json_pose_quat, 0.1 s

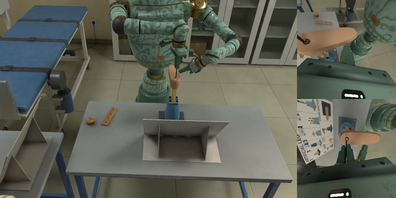R 438 28 1120, 1 1 -100, -99 -14 -1, 4. L 354 83 1031, -44 -62 -64, -81 59 -1, 0. Base. Camera 1615 -333 1868, -77 14 -62, 17 99 1
{"right": {"position": [0.438, 0.028, 1.120], "rotation": [0.007, -0.755, 0.656, 0.002], "gripper": 0.004}, "left": {"position": [0.354, 0.083, 1.031], "rotation": [0.374, 0.411, -0.808, 0.195], "gripper": 0.000}, "base": [0.000, 0.000, 0.000]}

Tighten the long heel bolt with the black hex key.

{"right": {"position": [0.437, 0.028, 1.119], "rotation": [0.006, -0.897, 0.442, 0.000], "gripper": 0.000}}
